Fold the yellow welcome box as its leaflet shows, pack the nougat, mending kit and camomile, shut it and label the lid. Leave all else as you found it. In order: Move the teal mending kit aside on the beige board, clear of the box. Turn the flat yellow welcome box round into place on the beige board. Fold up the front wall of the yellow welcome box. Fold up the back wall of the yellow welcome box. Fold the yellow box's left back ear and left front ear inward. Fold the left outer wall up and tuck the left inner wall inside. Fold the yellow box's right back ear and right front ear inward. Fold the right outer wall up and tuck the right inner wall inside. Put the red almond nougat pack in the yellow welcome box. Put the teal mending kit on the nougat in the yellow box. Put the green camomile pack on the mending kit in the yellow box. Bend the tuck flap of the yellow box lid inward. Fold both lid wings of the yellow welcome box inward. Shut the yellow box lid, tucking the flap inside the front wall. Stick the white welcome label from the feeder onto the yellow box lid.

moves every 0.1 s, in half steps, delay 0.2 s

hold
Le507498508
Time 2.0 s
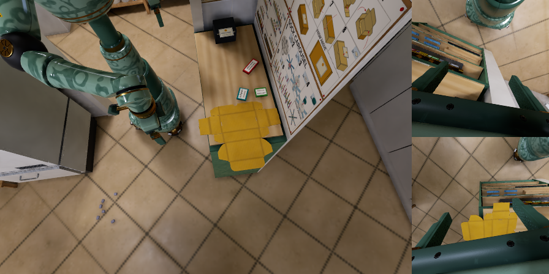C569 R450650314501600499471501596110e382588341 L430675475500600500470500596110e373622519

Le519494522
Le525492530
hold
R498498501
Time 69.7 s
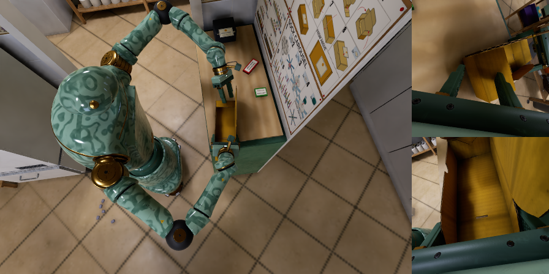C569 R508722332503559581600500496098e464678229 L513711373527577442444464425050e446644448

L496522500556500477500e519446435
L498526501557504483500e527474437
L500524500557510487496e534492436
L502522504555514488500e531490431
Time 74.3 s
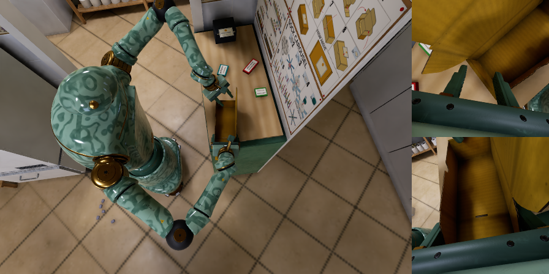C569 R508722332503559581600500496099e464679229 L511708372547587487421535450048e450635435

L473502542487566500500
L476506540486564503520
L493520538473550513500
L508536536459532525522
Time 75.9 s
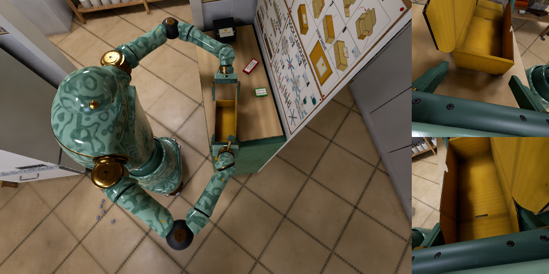C569 R508722332503559581600500496099e464679230 L510720376496559419400500504110e448671450

L497504474
hold
hold
L500498500500500500460
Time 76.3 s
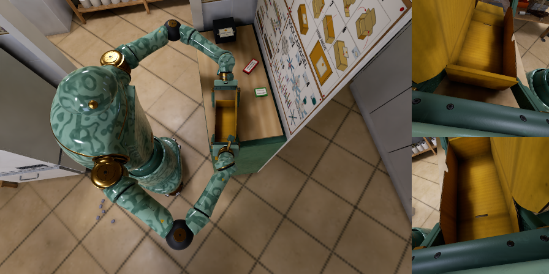C569 R508722332503559581600500496099e464679230 L509721370496559419400500504110e450671448

L500498500500500500460
L500500500500500500490
L500500500500500500490
L500500500500500500490
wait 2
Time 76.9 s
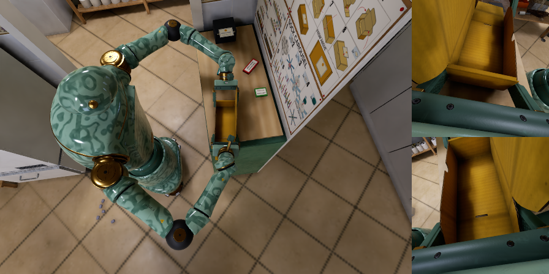C569 R508722332503559581600500496099e464679230 L510721370496559419400500505098e450671448

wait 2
R498500501500500500512
hold
R500500500
hold
R499496485
R498490458501500502500
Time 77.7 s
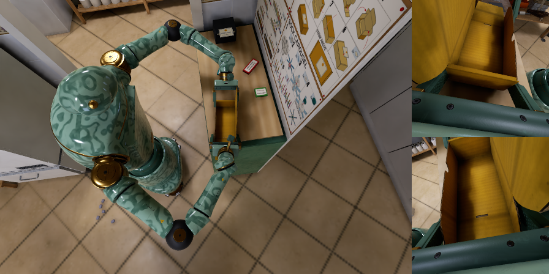C569 R508722332504559581600500496110e464679229 L510721370496559419400500505098e450671448

R495484437
R496482429503500501500
R497482431
R497482431e462486464
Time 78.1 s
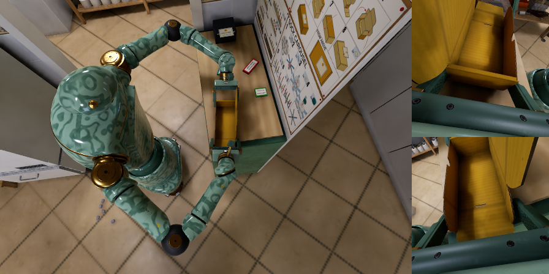C569 R507720324503558581600501495110e460678224 L510721370496559419400500505098e450671448

R496488447e471486472
R497494474502500499500
L498498501
hold
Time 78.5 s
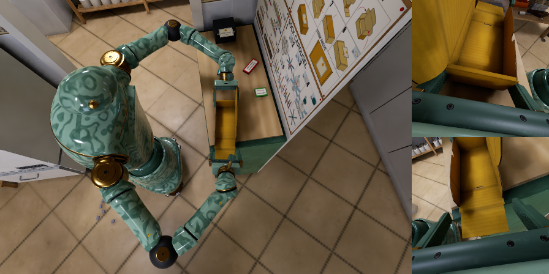C569 R507717310504558582600500495110e452676217 L510721370497559419400500504098e450671448

R498498501
hold
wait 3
R499506519
R499512537
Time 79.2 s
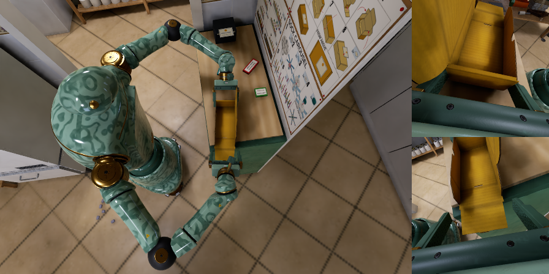C569 R507717310504557582600500495110e452676216 L510721370496559420400500504098e450671448

R500518546503500501500
R500516541
R500510525
hold
